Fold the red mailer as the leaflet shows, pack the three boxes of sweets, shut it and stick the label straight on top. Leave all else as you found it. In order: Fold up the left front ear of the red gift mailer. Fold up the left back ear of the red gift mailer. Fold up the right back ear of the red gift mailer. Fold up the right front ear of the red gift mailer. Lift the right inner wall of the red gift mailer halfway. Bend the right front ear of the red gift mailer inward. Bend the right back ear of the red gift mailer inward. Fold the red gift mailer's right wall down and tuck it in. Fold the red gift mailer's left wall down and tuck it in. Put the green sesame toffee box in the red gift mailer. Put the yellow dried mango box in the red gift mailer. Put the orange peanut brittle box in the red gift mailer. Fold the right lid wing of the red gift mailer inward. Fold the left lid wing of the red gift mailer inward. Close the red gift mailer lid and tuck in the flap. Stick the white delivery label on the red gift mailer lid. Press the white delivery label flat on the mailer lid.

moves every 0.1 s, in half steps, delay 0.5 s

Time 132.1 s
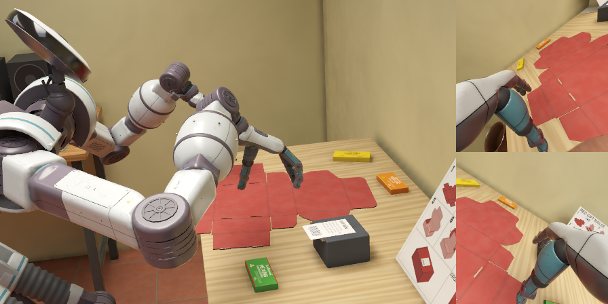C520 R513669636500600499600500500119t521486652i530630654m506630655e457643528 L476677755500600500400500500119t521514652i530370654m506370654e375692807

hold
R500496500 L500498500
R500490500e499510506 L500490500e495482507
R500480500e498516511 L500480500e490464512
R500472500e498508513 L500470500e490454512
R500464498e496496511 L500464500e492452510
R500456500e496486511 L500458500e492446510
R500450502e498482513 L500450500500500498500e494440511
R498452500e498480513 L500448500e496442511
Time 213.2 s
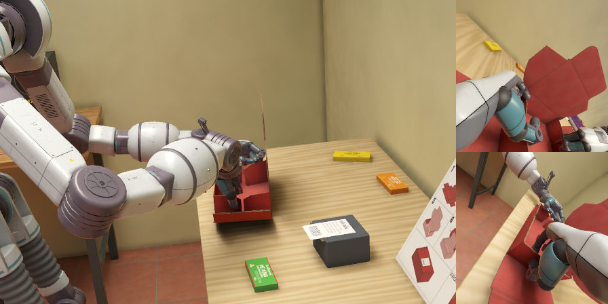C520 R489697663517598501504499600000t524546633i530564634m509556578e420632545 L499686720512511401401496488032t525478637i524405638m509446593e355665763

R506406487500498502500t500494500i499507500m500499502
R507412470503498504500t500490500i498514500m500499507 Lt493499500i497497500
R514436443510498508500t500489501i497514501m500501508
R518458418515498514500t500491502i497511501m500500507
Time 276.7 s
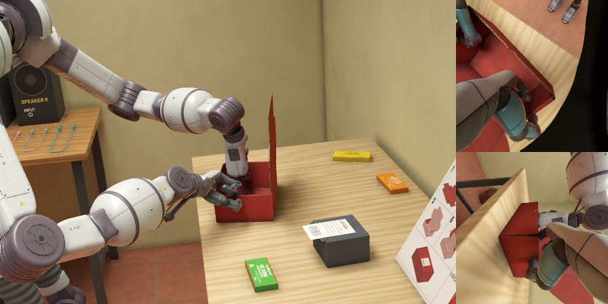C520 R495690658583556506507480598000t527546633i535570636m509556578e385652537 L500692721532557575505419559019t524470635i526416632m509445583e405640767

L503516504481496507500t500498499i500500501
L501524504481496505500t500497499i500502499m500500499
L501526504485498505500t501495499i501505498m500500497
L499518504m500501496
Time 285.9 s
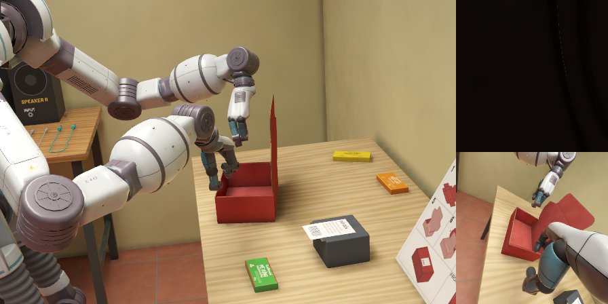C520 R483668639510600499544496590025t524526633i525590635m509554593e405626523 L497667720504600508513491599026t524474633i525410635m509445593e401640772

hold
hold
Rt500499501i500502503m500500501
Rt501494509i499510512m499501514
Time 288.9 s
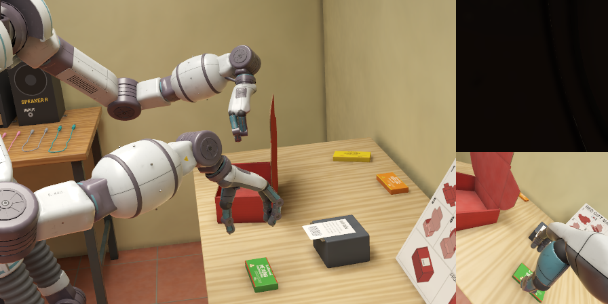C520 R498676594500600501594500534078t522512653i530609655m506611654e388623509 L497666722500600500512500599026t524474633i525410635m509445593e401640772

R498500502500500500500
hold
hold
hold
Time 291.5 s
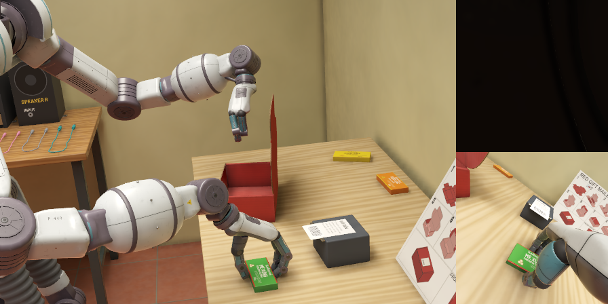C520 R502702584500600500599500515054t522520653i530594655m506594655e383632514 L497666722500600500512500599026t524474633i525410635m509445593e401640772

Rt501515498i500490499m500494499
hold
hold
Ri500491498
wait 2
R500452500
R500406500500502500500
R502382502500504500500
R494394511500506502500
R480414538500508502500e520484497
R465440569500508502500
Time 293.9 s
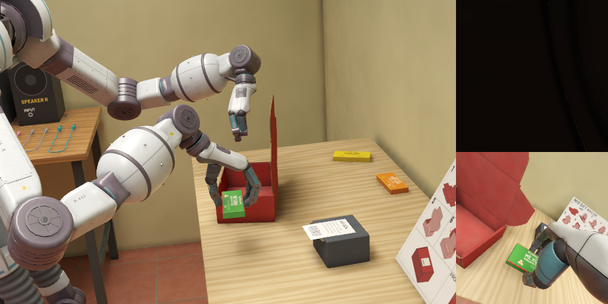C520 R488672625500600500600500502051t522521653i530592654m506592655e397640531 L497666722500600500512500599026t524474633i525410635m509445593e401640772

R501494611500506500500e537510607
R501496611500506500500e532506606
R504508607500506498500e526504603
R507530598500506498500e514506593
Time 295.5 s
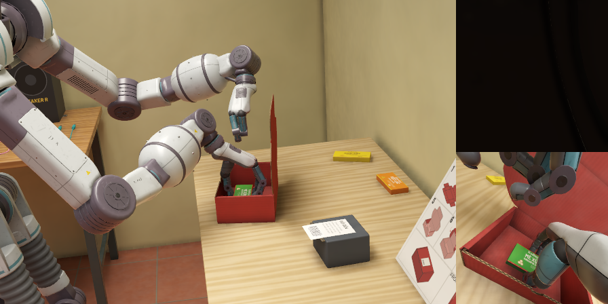C520 R495698689500600500599500489051t522521653i530592654m506592655e414655591 L497666722500600500512500599026t524474633i525410635m509445593e401640772

hold
hold
hold
R500500500t500508499i500496499m500497499
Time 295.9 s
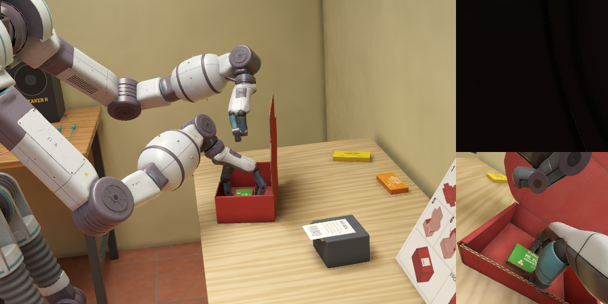C520 R495701689500600500599500489051t522521653i530592654m506592655e413656591 L497666722500600500512500599026t524474633i525410635m509445593e401640772

Rt499500500i500499500m500499500
Rt500499500i500501500m500501500
hold
Rt501500500i500501500m500501500
Rt500499500i500501500m500502500
Rt500495500i500506500m500506500
Rt500492500i500508500m500508500
Rt500492500
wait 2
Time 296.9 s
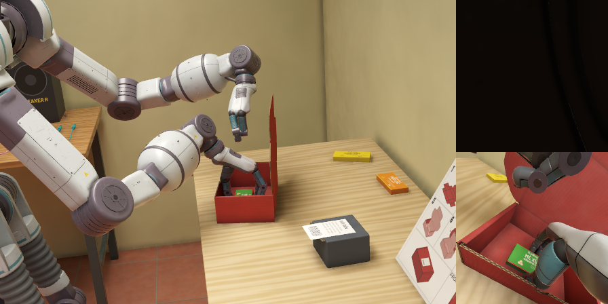C520 R495701689500600500599500489055t522519653i530594655m506594655e413656591 L497666722500600500512500599026t524474633i525410635m509445593e401640772

hold
R496474501
R490430502t499499499e516486497
R488396500t499500499e526478498
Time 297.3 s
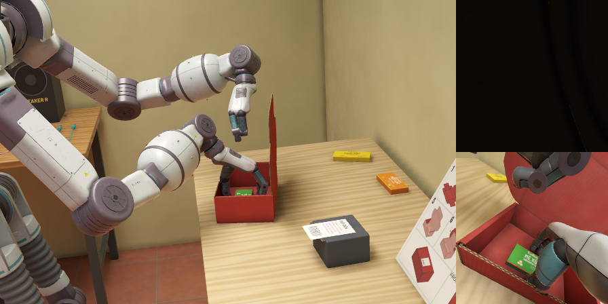C520 R495701689500600500599500489069t522512653i530601655m505601655e413656591 L497666722500600500512500599026t524474633i525410635m509445593e401640772

R486388500e529476503
R480394491t500503500e526480498
R478398475498496502500e521480482
R471420448498486502500t500503501e509484448
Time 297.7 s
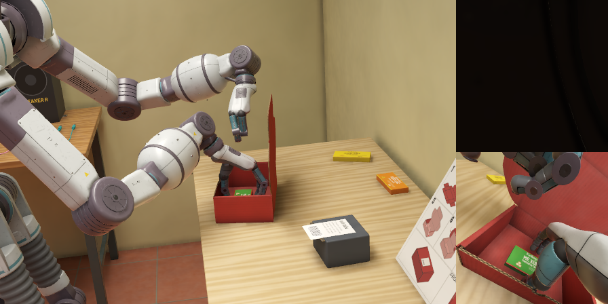C520 R495697689500600500599500489071t522511653i530602655m505602655e413656591 L497666722500600500512500599026t524474633i525410635m509445593e401640772

R468452418498476502500e492488404
R464480399498470502500e475490377
R465490390500468502500e464486364
R463494391500468502500e456480361
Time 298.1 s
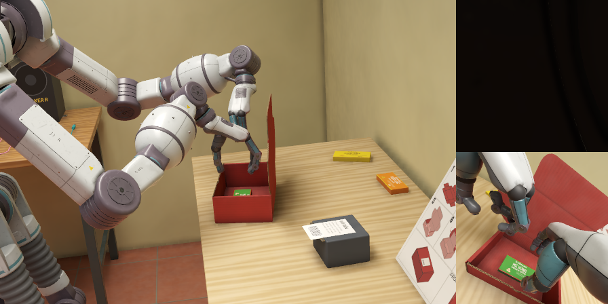C520 R491674688501600501599499490070t521511653i530602655m506602655e418651589 L497666722500600500512500599026t524474633i525410635m509445593e401640772

R463498391500468502500e450474363
R465496392500468502500e444462364
R463498391500468502500e438452367
R463496389500470502500e434440367
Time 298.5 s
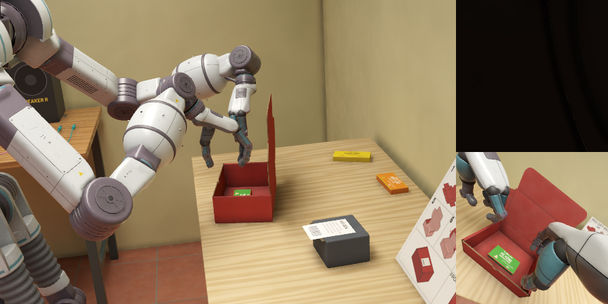C520 R483664671501600500600499508068t521514653i530602655m506602655e416648571 L497666722500600500512500599026t524474633i525410635m509445593e401640772

R463498389500470502500
R463496391500468502500
R465496390502468502500
R465498390502470502500
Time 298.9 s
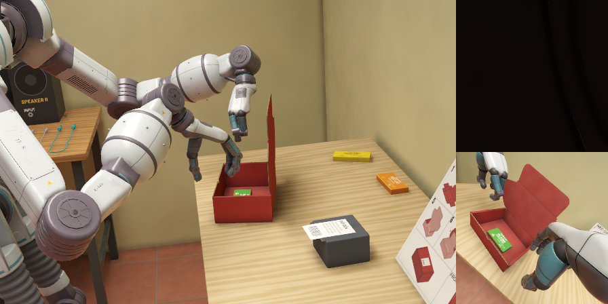C520 R475663648501600499595499532068t521514653i530602655m506602655e405643542 L497666722500600500512500599026t524474633i525410635m509445593e401640772

R465496390500470502500
R463496389500468502500
R465496388500470502500
R465498390500470502500
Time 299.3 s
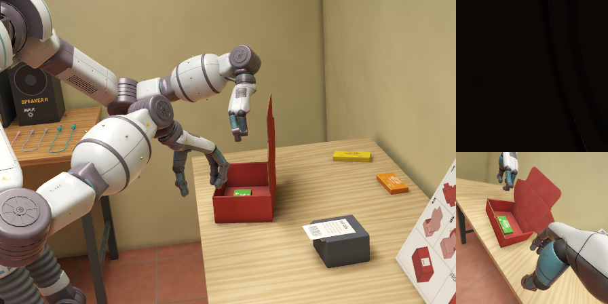C520 R467662625501600499585500553068t521514653i530602655m506602655e390628515 L497666722500600500512500599026t524474633i525410635m509445593e401640772

R465498390500470502500
R465496388502470502500 L486500513
R465498388500468502500 L459500533
R465496390500468502500 L439500549
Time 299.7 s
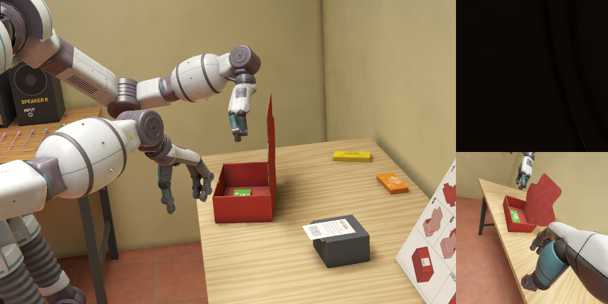C520 R458661601501600499570500572068t521514653i530602655m506602655e373606494 L497666722500600500512500599026t524474633i525410635m509445593e401640772

R463496391500470502500 L434500554
R473496413500478500500 L451500543
R489500457 L477500520
R500504488498496502500
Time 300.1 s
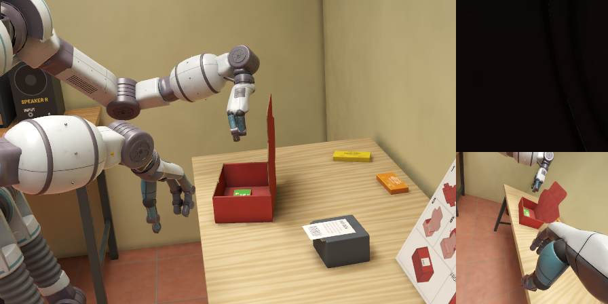C520 R450661578501600500551500586068t521514653i530602655m506602655e358581483 L495666724500600500512500599026t524474633i525410635m509445593e400640773

R503504495
R502500498
hold
hold
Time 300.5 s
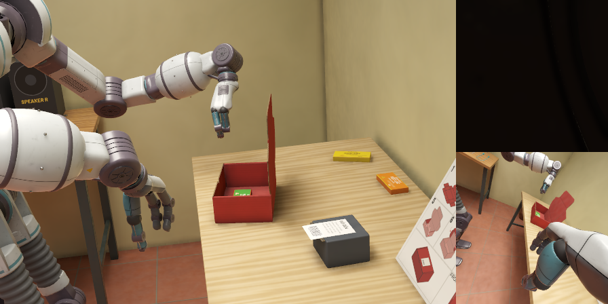C520 R443659559502600501534499594068t521514653i530602655m506602655e349563480 L483666734501600500512500599026t524474633i525410635m509445593e387640782

R496500501 L498498500
L498500500
hold
hold
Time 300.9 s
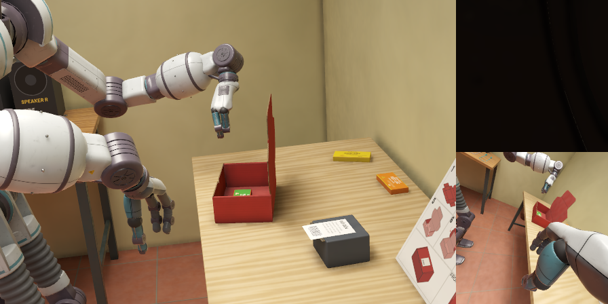C520 R443660559501600500533500594068t521514653i530602655m506602655e349562480 L484666734500600500512500599026t524474633i525410635m509445593e387640783

hold
hold
B502502500
B505507500
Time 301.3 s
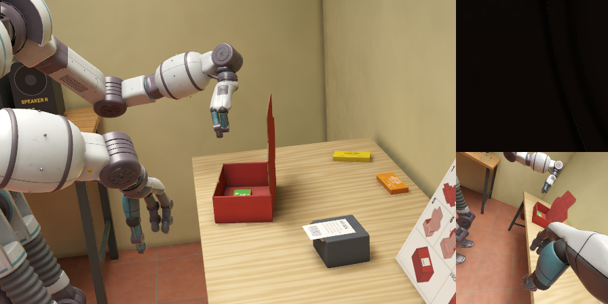C520 R443660559501600500533500594068t521514653i530602655m506602655e348562480 L483666734500600500512500599026t524474633i525410635m509445593e386640783

B509512500
B513516500
B516520500
B519525500
R500500500 B522528500
B524531500
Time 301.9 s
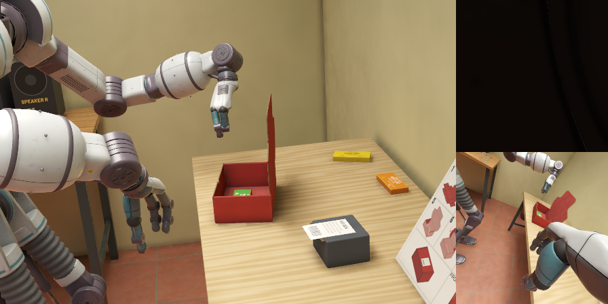C520 R443660559501600500533500594068t521514653i530602655m506602655e349562482 L483665735500600500512500599026t524474633i525410635m509445593e387640784

B526533500
B527535500
B528536500
B529537500
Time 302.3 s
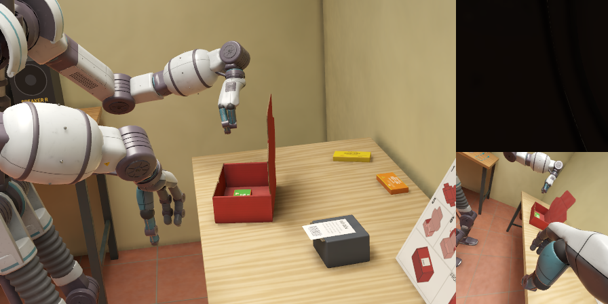C520 R450660568501600500533500594068t521514653i530602655m506602655e356562490 L490666744500600500512500599026t524474633i525410635m509445593e394640793

B529538499
B529537499
B528536500
B527534500
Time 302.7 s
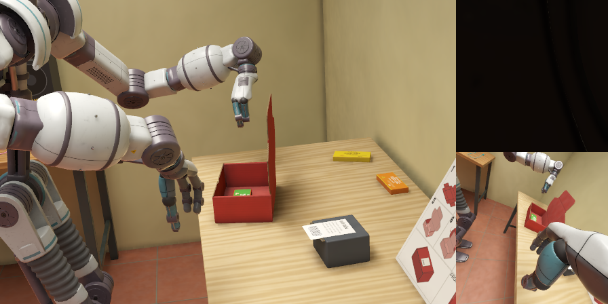C520 R461660583501600500533500594068t521514653i530602655m506602655e367562504 L501666758500600500512500599026t524474633i525410635m509445593e405640807

B525532500
L500498498 B522529500
B519525500
B517521500
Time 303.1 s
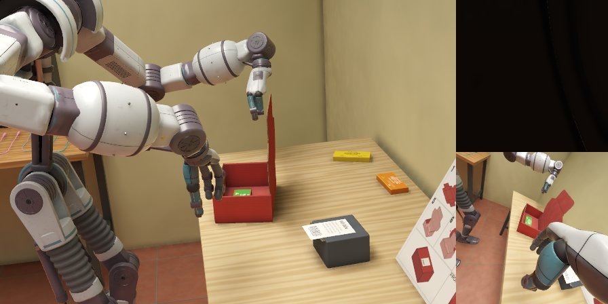C520 R474660599501600500533500594068t521514653i530602655m506602655e379562521 L514666774500600500512500599026t524474633i525410635m509445593e418640823

B514518500
B510514500
B507509500
hold
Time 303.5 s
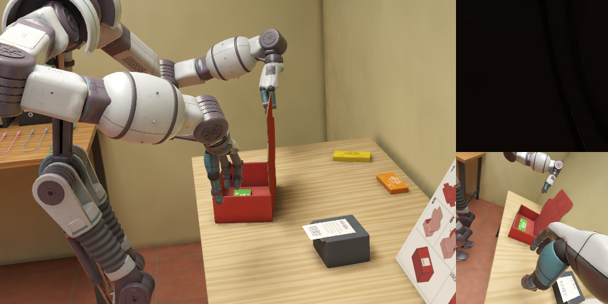C520 R485660613500600500533500594068t521514653i530602655m506602655e390562535 L525666788500600500512500599026t524474633i525410635m509445593e429640837

hold
R497500496
hold
hold
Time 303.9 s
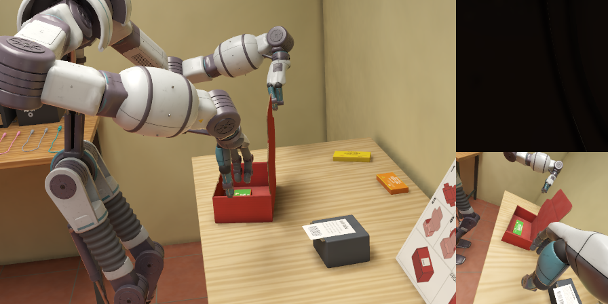C520 R491660621500600500533500594068t521514653i530602655m506602655e396562543 L532666796500600500512500599026t524474633i525410635m509445593e435640845

hold
Lt500500501i500498500
Lt500509510i499485505m499497511
Lt500530516i500468506m497474536
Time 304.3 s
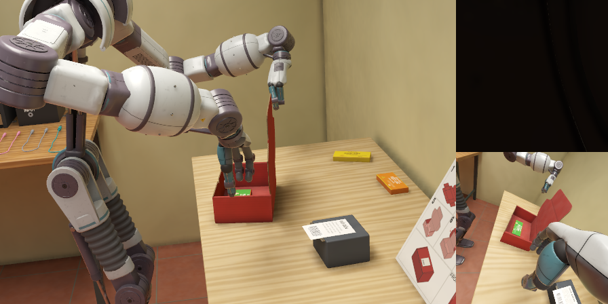C520 R491660622501600500533500594068t521514653i530602655m506602655e397562544 L532665797500600500512500599026t524474633i525410635m509445593e436640846

Lt498551509i503446499m497429545
Lt497558489i506449491m498407526
Lt496541483i505469491m500422502
Lt497521485i503484493
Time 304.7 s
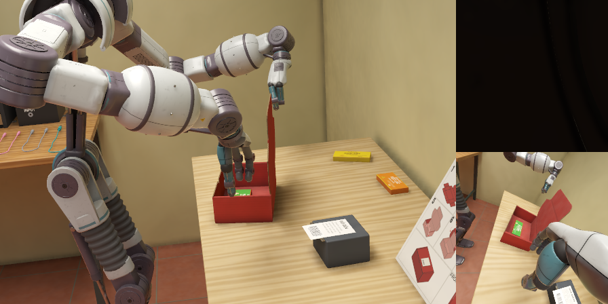C520 R491660622501600500533500594068t521514653i530602655m506602655e397562544 L532666797500600500512500599026t524474633i525410635m509445593e436640846

Lt500509491m500485494
hold
hold
L522506486502484498500t501496502i500503503m500503503
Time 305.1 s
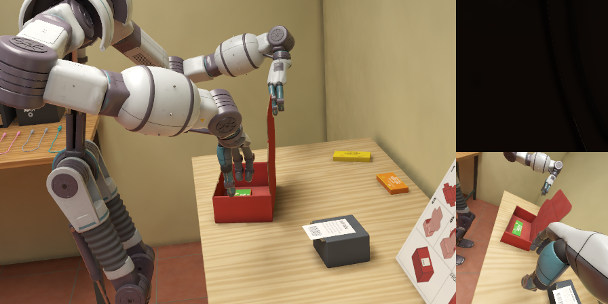C520 R491660622501600500533500594068t521514653i530602655m506602655e397562544 L532666797500600500512500599119t523523646i527356638m505382641e436640846

L546512474503470495500t500493506i500507507m500507507
L555514468505464493500t500490509i500510509m500510509
L555512468505462493500t500489510i500511510m500511510
L553512466505462491500t500490508i500506505m500505505
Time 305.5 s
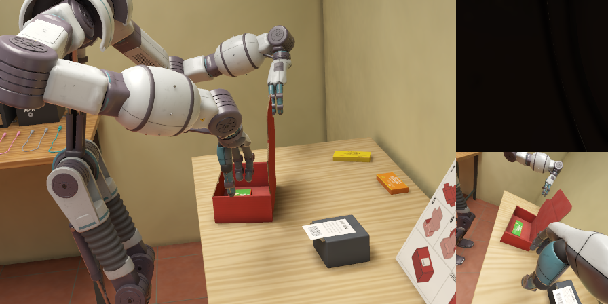C520 R491660622501600500533500594068t521514653i530602655m506602655e397562544 L532666797500600500512500599119t521544630i530341631m506341632e436640846

L553512466505464491500t500499501i500506504m500505504
L555514468505464491500t500501499i500504502m500503502
L555514468503462491500i500503502m500503502
L555514468503462491500t500499500
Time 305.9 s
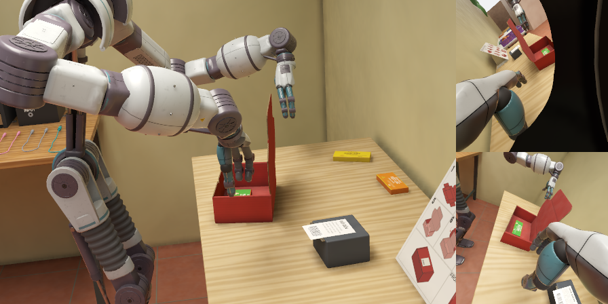C520 R491660622501600500533500594068t521514653i530602655m506602655e397562544 L540668793502600503495498600119t521538636i530347637m506347638e438642842

L555512466505464491500t500497502
L555512468507464491500t500499500i500501500m500501500e518522452
L555514466505462491500t500496502i500504502m500502501e517522448
L555514466505462491500t500499501i500499500m500499500e520520450
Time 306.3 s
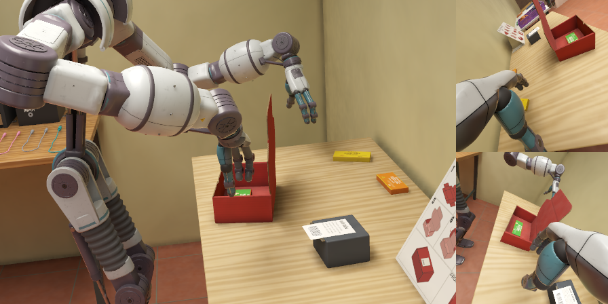C520 R491660622501600500533500594068t521514653i530602655m506602655e397562544 L552670786505600507467495594119t521532642i530355644m506354644e441645836

L555512466507464491500t500497501i500500501m501500500e521516448
L555514466507464491500t500500501i500498499m500499500
L557510466505462491500t500501500
L555514468505462491500t500501500
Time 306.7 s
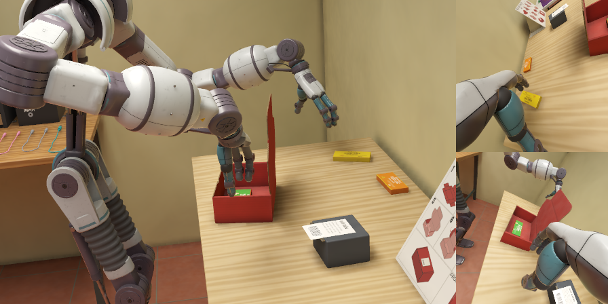C520 R491660622501600500533500594068t521514653i530602655m506602655e397562544 L564673779507599512443495582119t521530642i530357645m506356645e445649827

L555514468507464491500
L557512466507464491500
L551512467507466493500
L531508478505478495500
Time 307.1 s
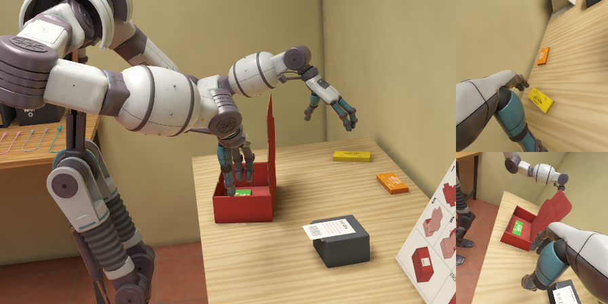C520 R491660622501600500533500594068t521514653i530602655m506602655e397562544 L576676772508598517422496563119t521527644i530357645m506356646e450653815

L511502492
hold
hold
L500500500500500498500
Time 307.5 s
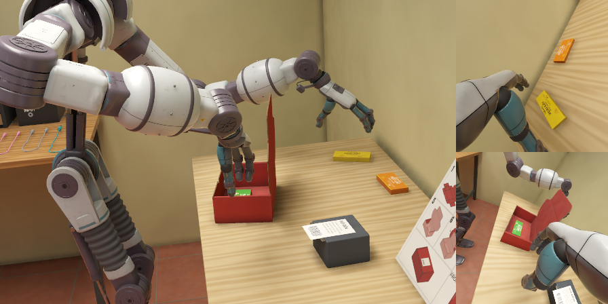C520 R491660622501600500533500594068t521514653i530602655m506602655e397562544 L588679765507597522408498538119t521528644i530356645m506355646e457654802

hold
hold
hold
hold
